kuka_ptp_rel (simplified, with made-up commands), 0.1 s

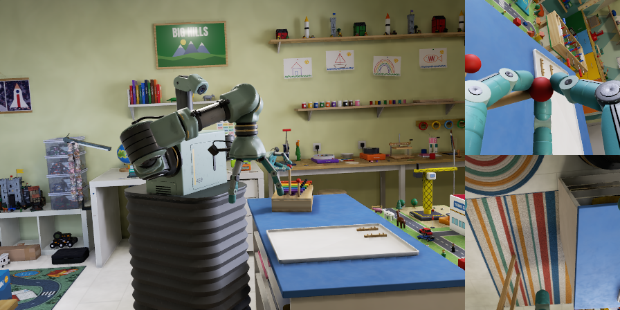R joints 110 51 -85 105 -122 135 97, 443 -275 330, 0 0 -100, 0 100 0, 142, tips 0 -82 147, 71 41 147, -71 41 147. L joints 103 143 -97 74 -49 79 -110, 76 735 244, 96 3 -26, 26 -2 96, 17, tips 0 16 146, 16 -9 146, -13 -7 146. Torso joints 366. Base. Camera 1025 -1242 557, -54 83 -11, 84 54 -5

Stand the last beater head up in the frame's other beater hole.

L: PTP_REL {A1 0.41, A2 -0.62, A3 -0.76, A4 -2.72, A5 -0.53, A6 2.19, A7 -2.22}
L: GRIP(2.0)
L: SET_thumb({thumb_x 0.0, thumb_y -1.4, thumb_z 0.0})
L: SET_index({index_x -1.8, index_y 0.4, index_z -1.0})
L: SET_middle({middle_x 1.7, middle_y 0.2, middle_z -0.2})
